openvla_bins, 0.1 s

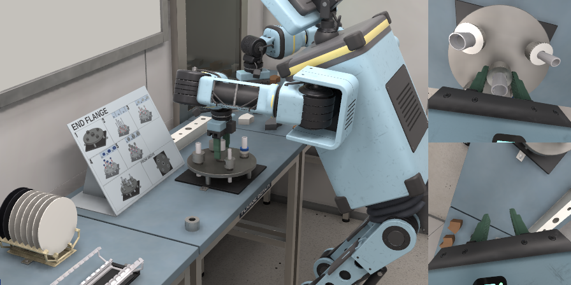R 138 -141 2333, 0 93 37, -95 11 -29, 44. L 25 32 2135, 1 93 37, 48 -33 81, 48. Base. Camera 908, -1 -93 -37

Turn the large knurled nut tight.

128 128 128 128 128 128 101 128 128 128 128 166 143 92 128 128 128
